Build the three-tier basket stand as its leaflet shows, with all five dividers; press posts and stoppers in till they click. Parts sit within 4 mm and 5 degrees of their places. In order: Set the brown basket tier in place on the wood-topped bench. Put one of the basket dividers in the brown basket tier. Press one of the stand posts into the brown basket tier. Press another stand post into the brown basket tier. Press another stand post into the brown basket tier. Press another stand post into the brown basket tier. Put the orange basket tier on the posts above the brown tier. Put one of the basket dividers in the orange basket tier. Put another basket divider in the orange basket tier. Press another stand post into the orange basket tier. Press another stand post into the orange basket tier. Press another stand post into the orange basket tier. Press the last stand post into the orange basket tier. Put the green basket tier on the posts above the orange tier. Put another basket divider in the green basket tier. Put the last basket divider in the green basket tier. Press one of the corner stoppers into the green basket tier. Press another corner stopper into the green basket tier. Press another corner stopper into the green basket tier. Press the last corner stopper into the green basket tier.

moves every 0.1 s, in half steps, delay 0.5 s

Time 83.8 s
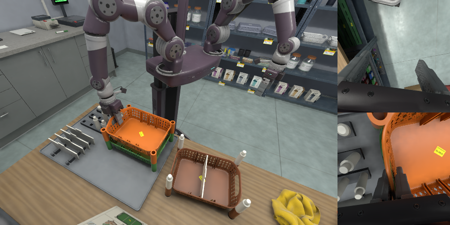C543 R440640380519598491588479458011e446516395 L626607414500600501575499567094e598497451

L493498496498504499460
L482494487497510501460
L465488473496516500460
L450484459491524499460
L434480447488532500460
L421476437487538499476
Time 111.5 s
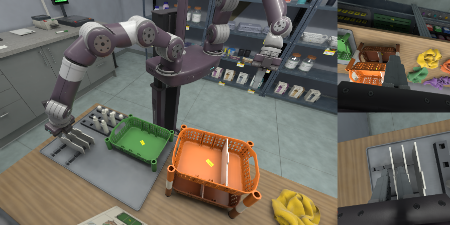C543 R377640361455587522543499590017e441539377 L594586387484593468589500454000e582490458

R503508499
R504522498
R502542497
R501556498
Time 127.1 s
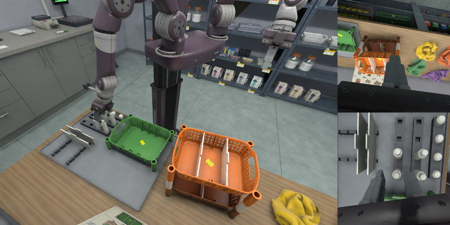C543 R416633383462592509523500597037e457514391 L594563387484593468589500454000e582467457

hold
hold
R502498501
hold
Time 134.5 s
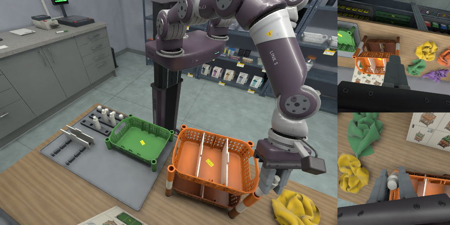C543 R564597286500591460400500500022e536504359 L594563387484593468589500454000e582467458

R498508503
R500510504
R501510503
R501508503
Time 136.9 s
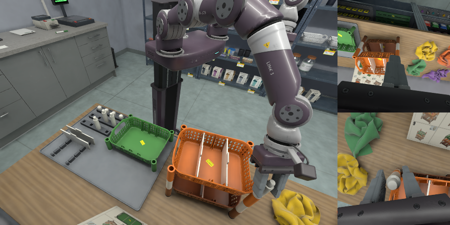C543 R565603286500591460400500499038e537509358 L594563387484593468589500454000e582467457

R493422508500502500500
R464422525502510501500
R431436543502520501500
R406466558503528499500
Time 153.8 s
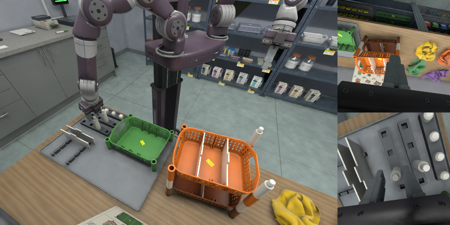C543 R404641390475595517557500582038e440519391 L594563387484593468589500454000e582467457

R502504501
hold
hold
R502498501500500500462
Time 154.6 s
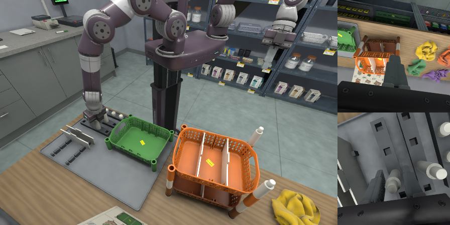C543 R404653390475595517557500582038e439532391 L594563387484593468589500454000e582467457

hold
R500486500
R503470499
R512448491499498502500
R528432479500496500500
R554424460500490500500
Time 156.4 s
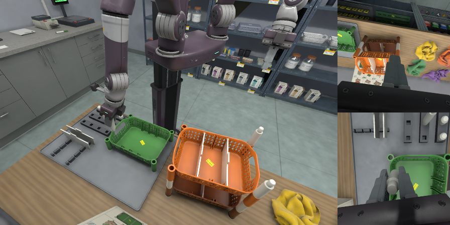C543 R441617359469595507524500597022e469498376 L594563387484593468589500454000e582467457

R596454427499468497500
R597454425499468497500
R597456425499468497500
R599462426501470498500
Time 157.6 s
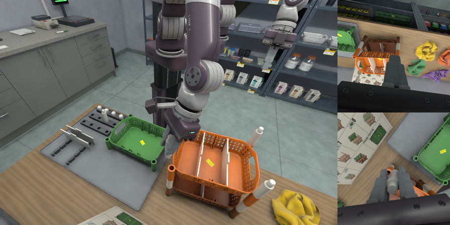C543 R500592310471595488459499591022e509485365 L594564387484593468589500454000e582467457

hold
hold
R496500502
R493504500
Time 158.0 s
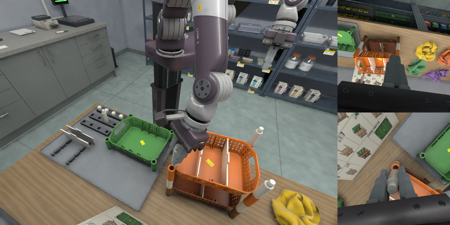C543 R504596307472595487456500590022e512490362 L594563387484593468589500454000e582467458

R491504499499500497500
R491504499
R492504502
R495506501
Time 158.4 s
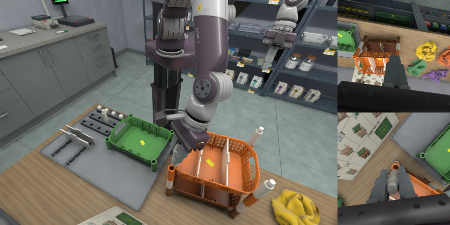C543 R504596307472595487456500590022e512490362 L594563387484593468589500454000e582467457

R499506502
R501508503500500500500
R500510504
R500510504
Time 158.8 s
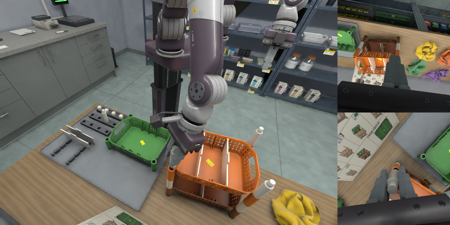C543 R502598307473595487456500590022e510491361 L594563387484593468589500454000e582467457

R501508503
R501508503
R501508503
R501508503
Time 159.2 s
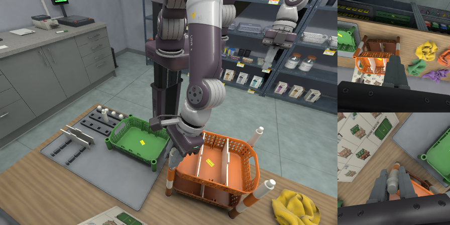C543 R501600307473595487456500590022e510492360 L594563387484593468589500454000e582467457

R501508503
R501508503
R501510503
R501516503
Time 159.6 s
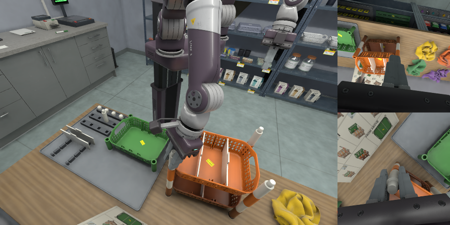C543 R501602307473595487456500590022e510494359 L594563387484593468589500454000e582467457

R501520503
R499524502
R501500498500500500500
R500500500
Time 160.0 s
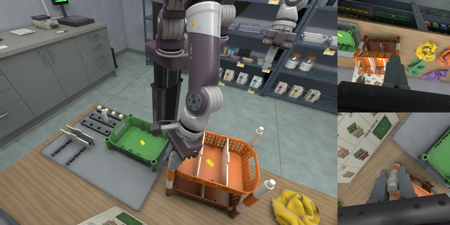C543 R501604307473595487456500590022e510495358 L594563387484593468589500454000e582467457

hold
hold
hold
hold
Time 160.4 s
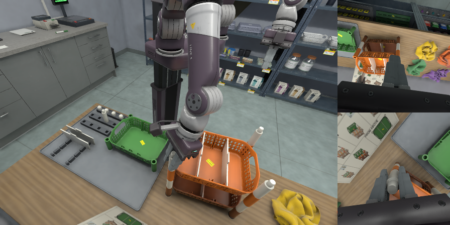C543 R501604307473595487456500590022e511496358 L594563388484593468589500454000e582467457

R499498502500500500500
hold
hold
hold
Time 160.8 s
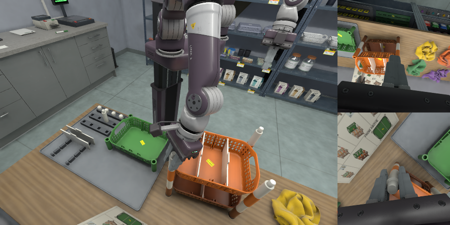C543 R501604306473595487456500590022e510495358 L594563387484593468589500454000e582467457

hold
R501498503500500500516
hold
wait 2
R500492504
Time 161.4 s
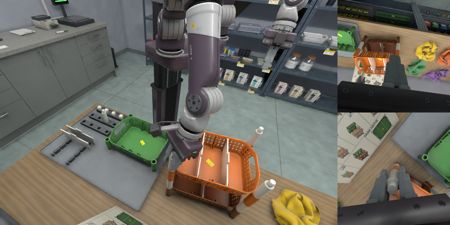C543 R501604306473595487456500590022e510495358 L594563387484593468589500454000e582467457

R500480504498500499500
R499458506
R499434506
R488418516500504500500
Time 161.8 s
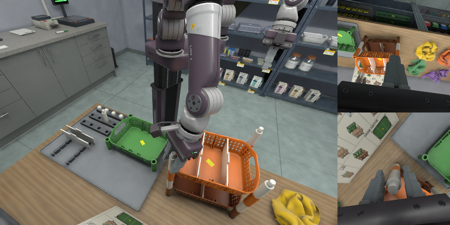C543 R501604306473595487456499590038e510495358 L594563387484593468589500454000e582467457

R466418538500510500500
R443442562502516501500
R424478583502522501500
R413510593502528501500
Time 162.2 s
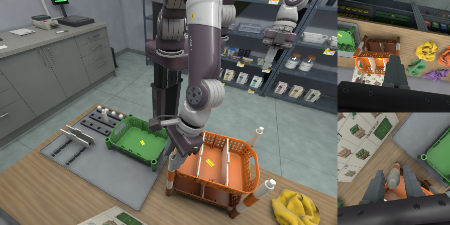C543 R501596307474595487456500590038e510489362 L594563387484593468589500454000e582467457

R411526596502532501500
R415534594502534501500
R414538595502534501500
R415538594502534501500
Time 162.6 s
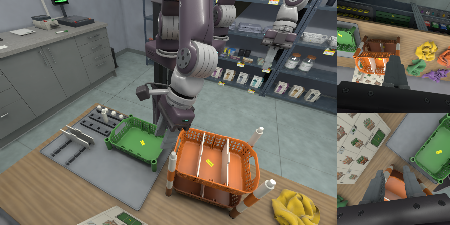C543 R493584316472595489464501593038e506480370 L594563387483593468589500454000e582467457

R418540593499536502500
R417544595499538502500
R418544593502536501500
R418546593502536501500
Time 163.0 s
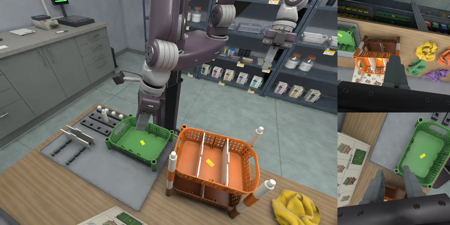C543 R474590336471596496487500599038e496476376 L594563387483593468589500454000e582467457

R420546590501536503500
R420548590501534503500
R421548591501532503500
R421550591501532503500
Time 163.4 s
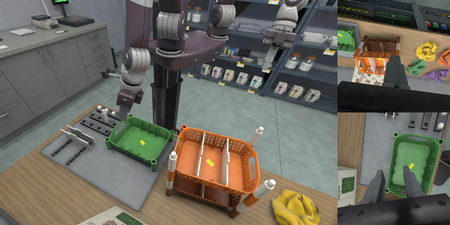C543 R456600356471596503514501599038e485480379 L594563387483593468589500454000e582467457

R422552589501532503500
R423554587501528503500
R424558585501526503500
R433560574501520503500
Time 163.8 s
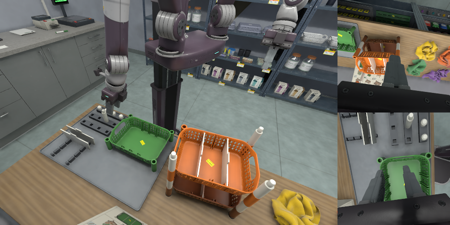C543 R436612377474596512542500591038e466491386 L594563387483593468589500454000e582467457

R448560560502514504500
R467552541502510504500
R484538519501506503500
R496522507
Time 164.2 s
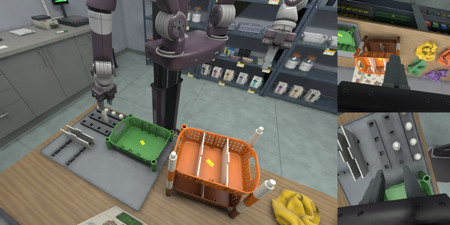C543 R422623393476596517558500581038e455500393 L594563387483593468589500454000e582467457

R501508503
hold
R500498500
hold
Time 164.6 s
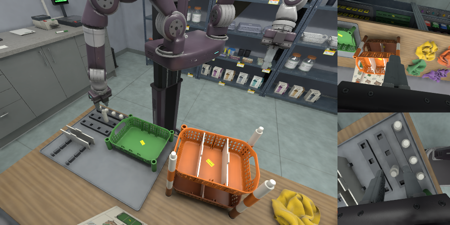C543 R412635404478595520566500575038e445513400 L594563388484593468589500454000e582467457

R500502500
R501510498
R501524498
R501540498
R501548498
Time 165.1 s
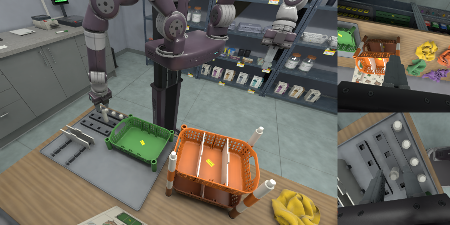C543 R412637405477595520567500574038e444516401 L594563387484593468589500454000e582467457

R501550498
R502542501
R502528501
R502514501
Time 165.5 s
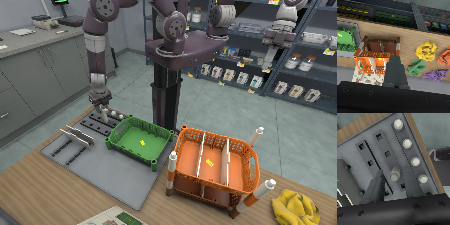C543 R411640404477595520567500574038e444519400 L594563387484593468589500454000e582467457

hold
hold
hold
R500498500500500500462
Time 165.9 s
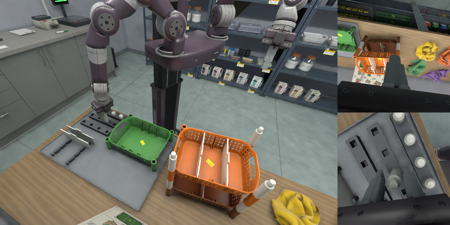C543 R411651404478595521567500574038e443529399 L594563387484593468589500454000e582467457

hold
hold
hold
hold
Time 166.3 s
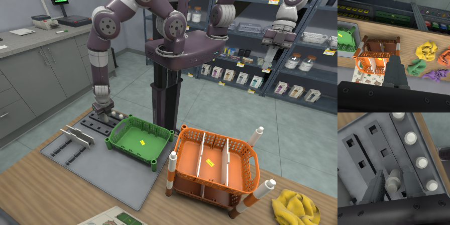C543 R411653404477595520567500574038e443531399 L594563387484593468589500454000e582467457

hold
hold
hold
hold
hold
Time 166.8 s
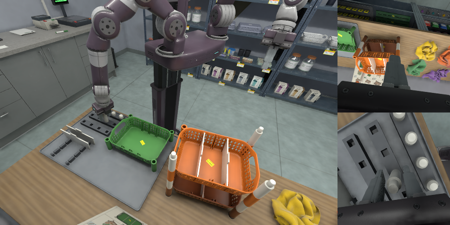C543 R411653404477595520567500574038e443531399 L594563387484593468589500454000e582467457

R502486501
R503470499
R513446489500498500500
R529428478500496500500
R557422459500494500500
R579424444500492500500
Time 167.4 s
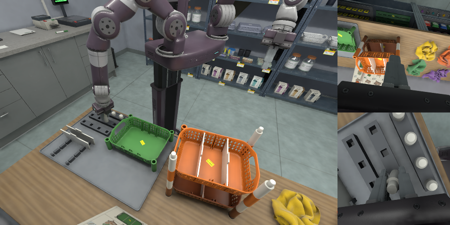C543 R411653404477595521567500574022e442531399 L594563387484593468589500454000e582467457

R593426436499488497500
R600432436500486496500
R602436437499486497500
R603440440499484497500
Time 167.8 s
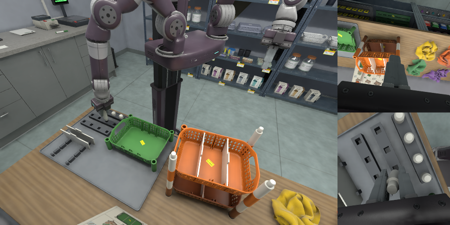C543 R414642401476595520565500576022e446521398 L594563387484593468589500454000e582467457

R608442443500482496500
R609442445500484496500
R609442448499484497500
R613444450499482497500
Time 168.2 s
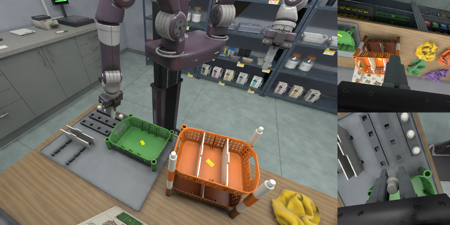C543 R432626388474595518559501581022e461505390 L594563387484593468589500454000e582467457

R615446454500482496500
R618448458500482496500
R618450460502482497500
R621452464502484497500
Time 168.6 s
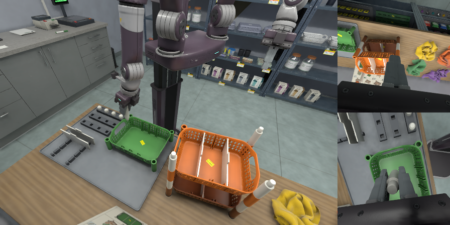C543 R454613374472595515548501588022e480491383 L594563387484593468589500454000e582467457

R623458468502486497500
R623468472500486496500
R608486478499488497500
R589506483501490498500
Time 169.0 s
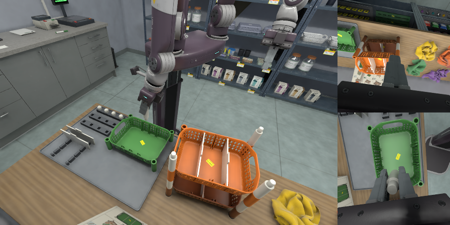C543 R478601363470595510536502593022e497481381 L594563387484593468589500454000e582467457

R553520492
R522524499
R503514502
hold
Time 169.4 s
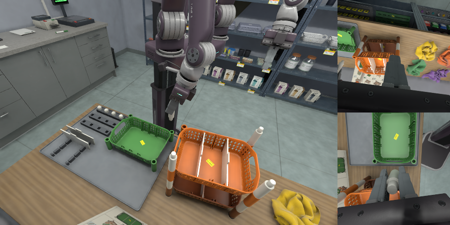C543 R504592355469595507525501597022e512476383 L594563387484593468589500454000e582467457

hold
R501498503
R501500503
R496502502
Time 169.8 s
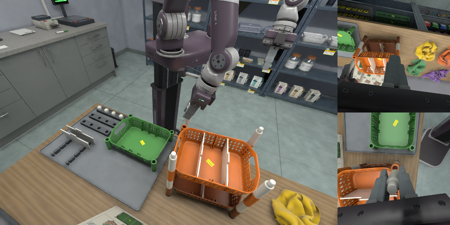C543 R517595352469595506521500598022e520480380 L594564387484593468589500454000e582467457

R494504503
R491506504501500498500
R491506504
R492506505
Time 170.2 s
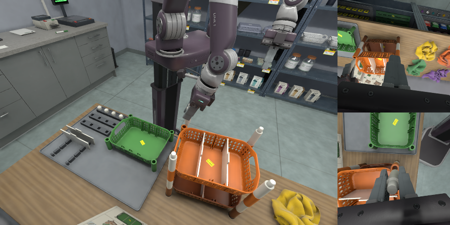C543 R517596352470595506521500598022e520480380 L594563387484593468589500454000e582467457

R495508504
R498508503
R501508503
R501510503
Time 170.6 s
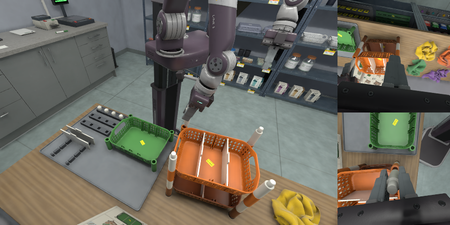C543 R516597352470595507521500598022e520481379 L594563387484593468589500454000e582467457

R499510502
R499510502
R501510503
R501508503
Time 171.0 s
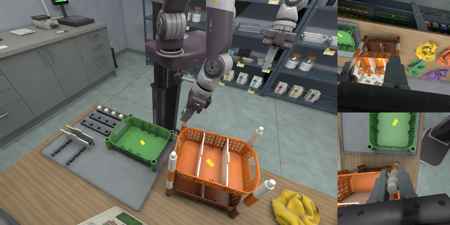C543 R515599353470595507521500598022e520482378 L594563387484593468589500454000e582467457

R499508502
R499510502
R501510503
R501516503
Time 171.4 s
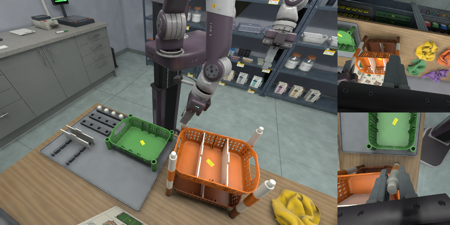C543 R515602353470595507521500598022e520484377 L594563387484593468589500454000e582467457

R499520502
R500500500
hold
hold
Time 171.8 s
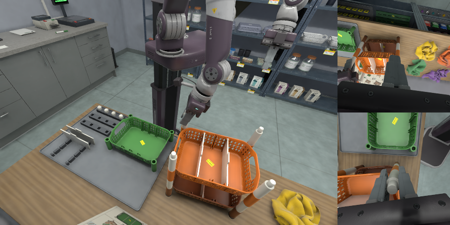C543 R515603353470595507521500598022e521485376 L594563387484593468589500454000e582467457

hold
hold
hold
R499498502
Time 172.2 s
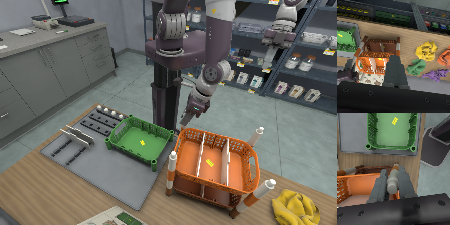C543 R515604353470595507521500598022e521486375 L594563388484593468589500454000e582467457

hold
hold
hold
R499498502500500500516
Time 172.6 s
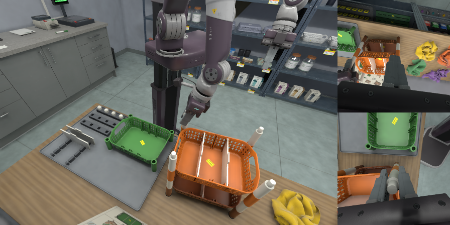C543 R515604353470595507521500598022e521486375 L594563387484593468589500454000e582467457

hold
hold
R501490503498500499500
R501478503
R500454504
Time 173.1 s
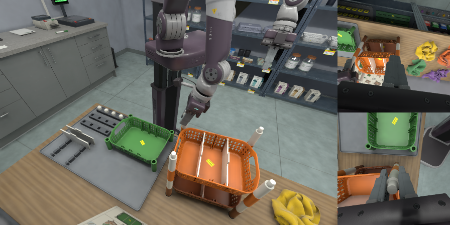C543 R515604353470595507521499598025e521486375 L594563387484593468589500454000e582467457

R497430505
R477426512501510498500
R448438525503526495500
R427472534502540492500
